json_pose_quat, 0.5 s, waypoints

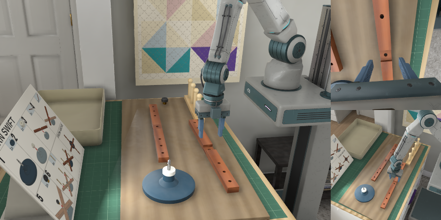R 425 231 887, 0 0 -100, -100 -4 0, 60. Base. Camera 734 1203 1418, -14 -91 -40, -99 14 1
{"arm": {"position": [0.425, 0.231, 0.887], "rotation": [0.002, -0.720, 0.694, 0.001], "gripper": 0.060}, "base": [0.000, 0.000, 0.000]}

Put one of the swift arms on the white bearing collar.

{"arm": {"position": [0.426, 0.233, 0.826]}}
